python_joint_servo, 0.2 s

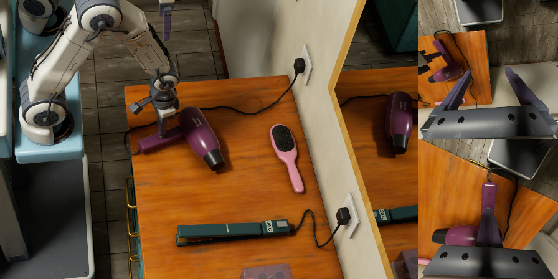R joints -4 21 136 0 24 -12, 576 -161 926, 0 0 -100, -29 96 0, 0. L joints -20 6 111 0 63 20, 606 65 1108, 0 0 -100, 0 100 0, 80. Torso joints 728. Camera 417 -1258 2510, 15 55 -82, 99 -15 8
right.servo_j([-0.078, 0.363, 2.371, 0.007, 0.411, -0.218])
right.gripper.move(0.000)
left.servo_j([-0.354, 0.109, 1.929, 0.000, 1.103, 0.355])
left.gripper.move(0.080)
torso.move(0.728)

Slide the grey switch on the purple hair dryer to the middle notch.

right.servo_j([-0.079, 0.404, 2.378, 0.008, 0.361, -0.218])
